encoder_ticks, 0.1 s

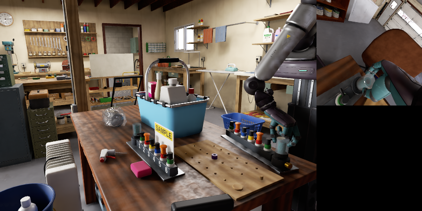R joints -37 71 -31 101 -90 -65 16, 407 187 108, 0 0 -100, -32 95 0, 36, tips 15 22 124, 24 72 126, 7 72 125, -10 40 63, -21 39 56. Torso joints 846. Base. Camera 1166 652 435, -44 -87 -22, -89 45 -3
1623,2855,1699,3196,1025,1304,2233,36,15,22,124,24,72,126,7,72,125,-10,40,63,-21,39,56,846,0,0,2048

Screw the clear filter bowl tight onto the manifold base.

1632,2818,1743,3317,1279,1394,2277,21,17,37,121,23,65,124,6,64,123,-10,40,60,-21,39,54,845,0,0,2048
